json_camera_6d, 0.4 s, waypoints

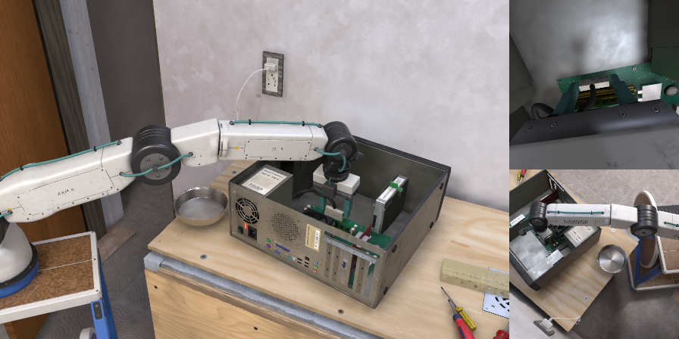R 218 106 1321, 8 77 63, 82 31 -48, 60. Camera 1725, 0 -84 -54
{"arm": {"position": [0.218, 0.106, 1.321], "rotation": [0.571, -0.552, 0.607, 0.817, 0.312, -0.484], "gripper": 0.060}}

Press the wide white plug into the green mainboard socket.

{"arm": {"position": [0.233, 0.080, 1.324], "rotation": [0.594, -0.624, 0.508, 0.789, 0.329, -0.518], "gripper": 0.061}}
